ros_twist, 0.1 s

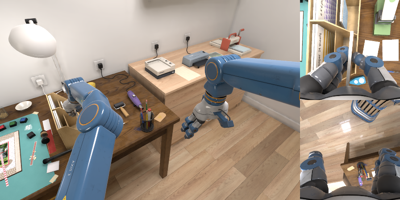R 478 -100 326, 0 0 -100, -41 91 0, 115, tips 0 -72 116, 15 70 117, -15 70 117. L 618 517 171, 23 41 -88, 78 -62 -8, 1, tips 0 13 115, 15 -9 120, -15 -11 121. Camera 65 16 749, 77 15 -62, 19 -98 0

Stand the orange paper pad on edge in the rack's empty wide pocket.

right_twist: {linear: {x: 0.000, y: 0.000, z: 0.000}, angular: {x: 0.00, y: 0.00, z: 0.00}}
right_gripper: {position: 0.115}
right_thumb: {thumb_x: 0.000, thumb_y: 0.000, thumb_z: 0.000}
right_index: {index_x: 0.000, index_y: 0.000, index_z: 0.000}
right_middle: {middle_x: 0.000, middle_y: 0.000, middle_z: 0.000}
left_twist: {linear: {x: -0.002, y: -0.001, z: -0.073}, angular: {x: -0.05, y: -0.01, z: 0.05}}
left_gripper: {position: 0.000}
left_thumb: {thumb_x: 0.000, thumb_y: 0.000, thumb_z: 0.000}
left_index: {index_x: 0.000, index_y: 0.000, index_z: 0.000}
left_middle: {middle_x: 0.000, middle_y: 0.000, middle_z: 0.000}
